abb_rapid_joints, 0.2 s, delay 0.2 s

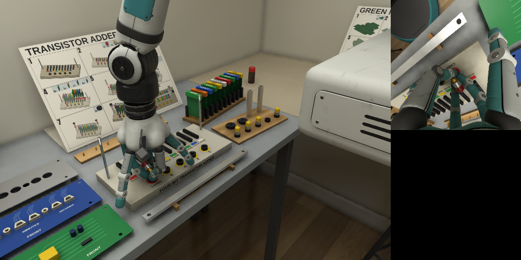R joints -29 48 111 0 21 28, 472 229 43, 1 0 -100, 100 1 1, 3, tips 0 -9 145, 93 -30 144, 5 7 145, -8 8 144, -93 -30 144. Torso joints 783. Base. Camera 29 491 441, 64 -58 -50, -69 -72 -4
MoveAbsJ [-29.0,48.0,111.0,0.1,20.7,28.0], vmax, fine, tool0;
g_MoveTo 3.1;
Set_thumb [0.0,-9.5,144.5];
Set_index [93.4,-30.4,143.8];
Set_middle [4.6,6.7,144.6];
Set_ring [-7.9,7.9,144.2];
Set_little [-93.4,-30.4,143.8];
Set_torso [782.9];
Set_base [0.0,0.0,0.0];

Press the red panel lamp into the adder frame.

MoveAbsJ [-29.0,48.0,111.3,0.3,20.8,27.9], vmax, fine, tool0;
g_MoveTo 0.0;
Set_thumb [0.0,7.8,132.9];
Set_index [93.3,-30.3,143.9];
Set_middle [-3.7,-6.2,134.6];
Set_ring [2.9,-3.7,135.3];
Set_little [-93.3,-30.3,143.8];
Set_torso [781.8];
Set_base [-0.1,0.1,0.0];
